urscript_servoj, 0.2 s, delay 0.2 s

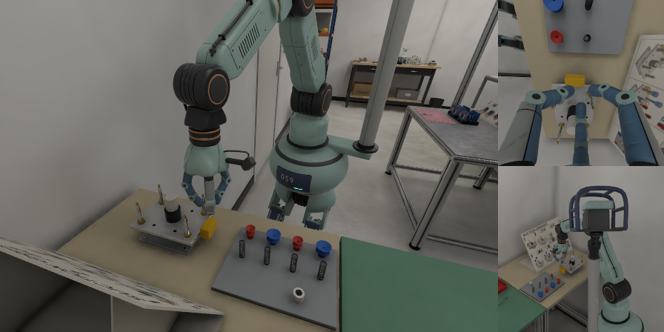R joints 2 27 91 0 54 11, 523 -16 138, 1 -1 -100, 98 -22 1, 26, tips 0 -20 146, 19 11 146, -18 10 146. Torso joints 278. Base. Camera 839 289 469, -74 -47 -48, -55 84 2
servoj([0.0280, 0.4665, 1.5939, -0.0037, 0.9344, 0.1952])
rq_move(209)
set_thumb([0.000, -0.020, 0.146])
set_index([0.019, 0.011, 0.146])
set_middle([-0.018, 0.010, 0.146])
set_torso([0.278])
set_base([0.000, 0.000, 0.0000])

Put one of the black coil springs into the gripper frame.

servoj([-0.0588, 0.4800, 1.6274, -0.0141, 0.8900, -0.5168])
rq_move(212)
set_thumb([0.000, -0.021, 0.147])
set_index([0.018, 0.011, 0.147])
set_middle([-0.018, 0.010, 0.147])
